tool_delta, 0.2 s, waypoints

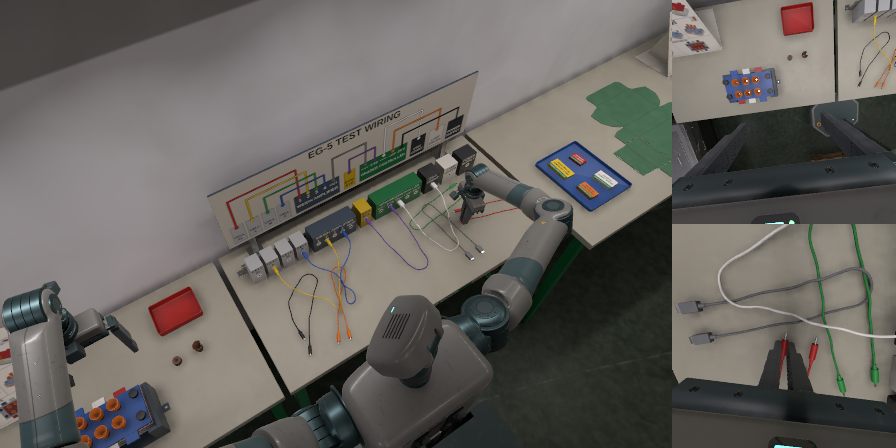R 444 1498 1060, 0 100 0, -26 0 97, 10. L -542 970 330, 0 100 0, 85 0 53, 128. Base. Camera 1513, -3 82 57, 100 4 0

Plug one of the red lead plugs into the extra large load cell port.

R500500430499501527490 L500500500500500500500 B500500500
